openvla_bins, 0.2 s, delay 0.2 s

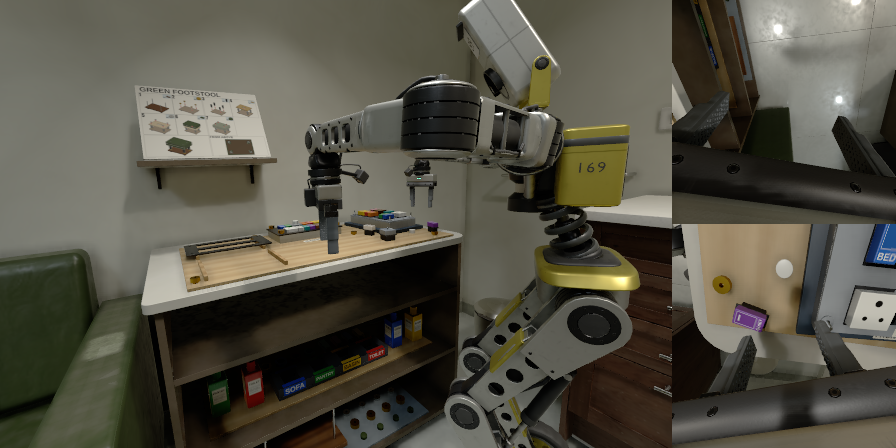R 351 -82 1230, 4 98 18, -78 -8 62, 63. L -16 36 639, 4 98 18, 18 17 -97, 110. Base. Camera 1075, -4 -98 -18

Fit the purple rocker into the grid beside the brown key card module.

139 141 121 131 167 135 146 128 128 128 128 128 128 255 128 128 128
